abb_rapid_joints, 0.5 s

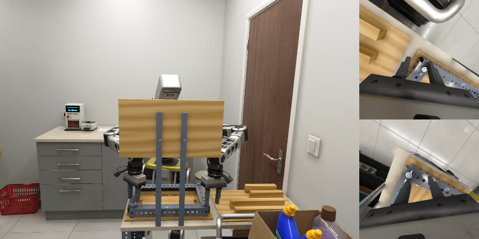R joints 84 1 -87 53 -99 88 -96, 548 3 76, 4 -3 -100, -53 -85 0, 45. L joints 98 62 -109 89 -86 73 62, 487 360 76, 9 -4 -99, 58 -81 9, 44. Torso joints 434. Base. Camera 1503 411 631, -96 -20 -17, -21 98 3
T_ROB_R: MoveAbsJ [84.4,0.5,-87.5,52.7,-99.1,88.5,-96.0], vmax, fine, tool0;
T_ROB_R: g_MoveTo 44.6;
T_ROB_L: MoveAbsJ [98.4,62.0,-108.9,89.3,-86.0,72.9,62.0], vmax, fine, tool0;
T_ROB_L: g_MoveTo 44.0;
Set_torso [434.3];
Set_base [0.0,0.0,0.0];

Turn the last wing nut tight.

T_ROB_R: MoveAbsJ [84.9,0.6,-87.2,43.7,-98.5,87.3,-105.3], vmax, fine, tool0;
T_ROB_R: g_MoveTo 45.3;
T_ROB_L: MoveAbsJ [99.2,68.3,-108.8,102.4,-89.8,73.2,69.3], vmax, fine, tool0;
T_ROB_L: g_MoveTo 44.7;
Set_base [0.0,-0.1,0.0];
